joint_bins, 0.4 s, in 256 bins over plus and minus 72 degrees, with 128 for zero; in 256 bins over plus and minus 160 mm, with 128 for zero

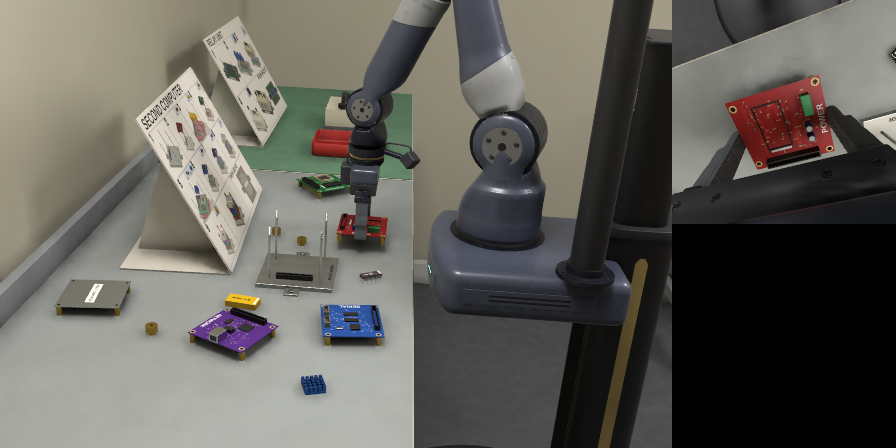R joints 18 26 129 1 25 -17, 298 -75 40, 0 1 -100, 3 100 1, 95. Torso joints 537. Base. Camera 265 1307 605, 6 -92 -38, -100 -8 4

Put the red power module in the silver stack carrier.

115 104 119 127 161 114 195 128 128 128 128
